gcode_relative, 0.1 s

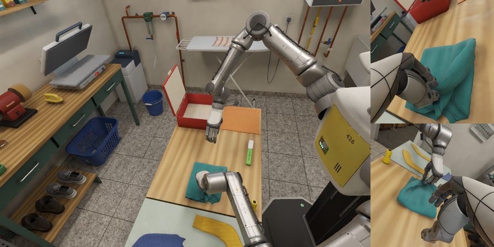R 533 -256 153, 5 13 -99, 39 91 14, 59, tips 12 13 134, 25 88 135, 7 88 135, -11 89 132. L 593 -13 49, -2 5 -100, -42 91 5, 0, tips 17 -42 134, 25 -59 135, 7 -57 135, -11 -53 131. Base. Camera 592 481 934, 9 -73 -67, -99 -3 -10

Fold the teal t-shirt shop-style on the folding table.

T1 G91 G1 X0.0 Y0.0 Z0.0 A0.0 B0.0 C0.0 S59.6
T2 G91 G1 X-3.1 Y1.7 Z2.6 A-1.3 B-0.9 C2.4 S0.0
